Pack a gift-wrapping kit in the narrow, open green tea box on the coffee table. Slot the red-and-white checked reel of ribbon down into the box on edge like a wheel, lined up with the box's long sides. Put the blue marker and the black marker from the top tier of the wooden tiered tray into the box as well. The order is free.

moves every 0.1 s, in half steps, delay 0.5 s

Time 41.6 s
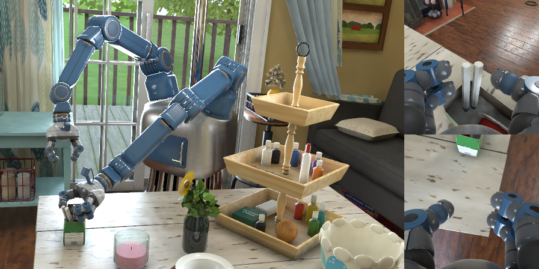C515 R394636634517591462409500458042t500467616i515531617m485531617e412530700 L416656575444537426419494559042t500533608i515469610m484468610e495586649

L520434525
L518426526
L517426525
L514434520
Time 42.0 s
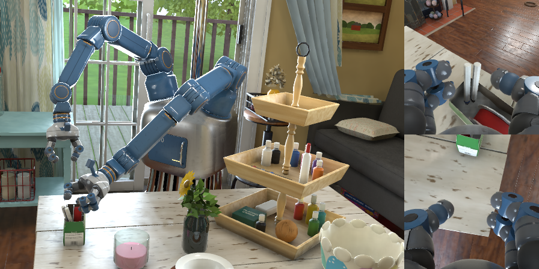C515 R394636634517591462409500458042t500467616i515531617m485531617e412530700 L419649579444537426419494559042t500533608i515469610m484468610e499577645

L508452514
L506468508
L503482505
L501492502
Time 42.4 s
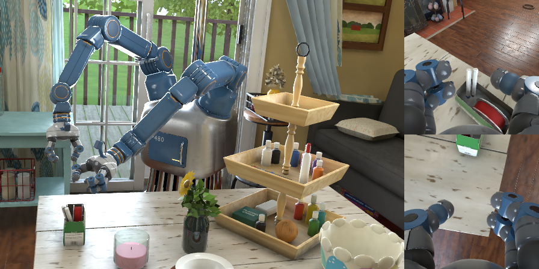C515 R394636634517591462409500458042t500467616i515531617m485531617e412530700 L424634584444537426419494558042t500533608i515469610m484468610e504561642

hold
hold
hold
hold
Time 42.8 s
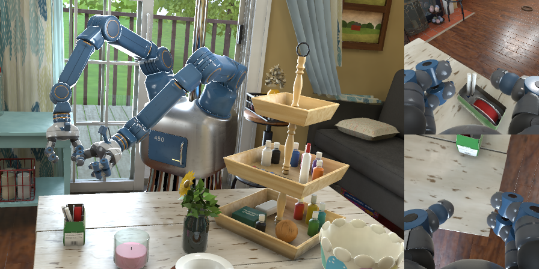C515 R394636634517591462409500458042t500467616i515531617m485531617e412530700 L426625587444537426419494559042t500533608i515469610m484468610e507550643

hold
hold
hold
hold
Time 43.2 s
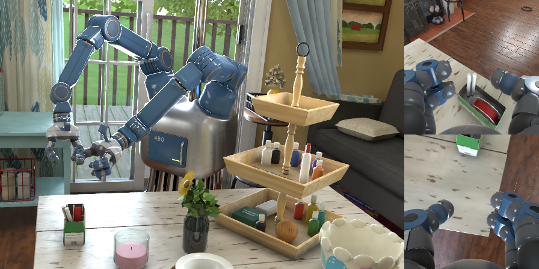C515 R394636634517591462409500458042t500467616i515531617m485531617e412530700 L425625587444537426419494559042t500533608i515469610m484468610e508549643

hold
hold
hold
hold
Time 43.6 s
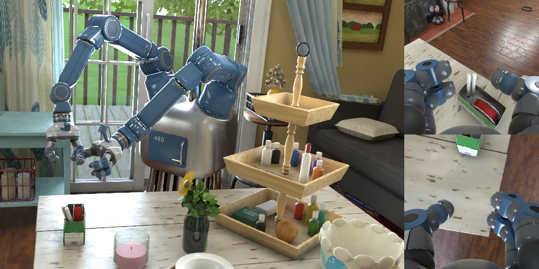C515 R394636634517591462409500458042t500467616i515531617m485531617e412530700 L425625587444537426419494559042t500533608i515469610m484468610e508549643

hold
hold
hold
hold
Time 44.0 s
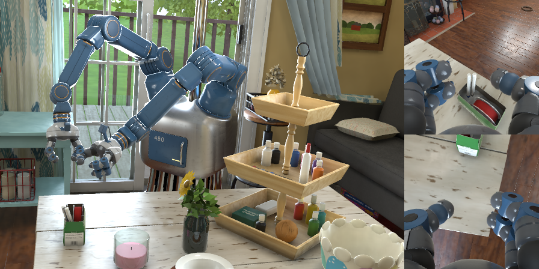C515 R394636634517591462409500458042t500467616i515531617m485531617e412530700 L425625587444537426419494559042t500533608i515469610m484468610e508549643

hold
hold
hold
hold
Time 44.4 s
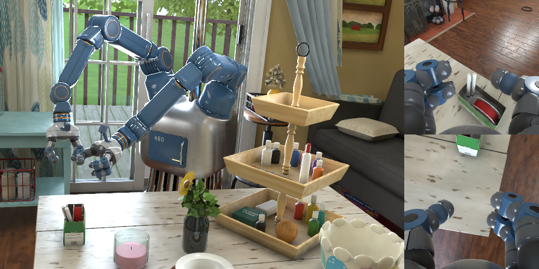C515 R394636634517591462409500458042t500467616i515531617m485531617e412530700 L425625587444537426419494559042t500533608i515469610m484468610e508549643

done
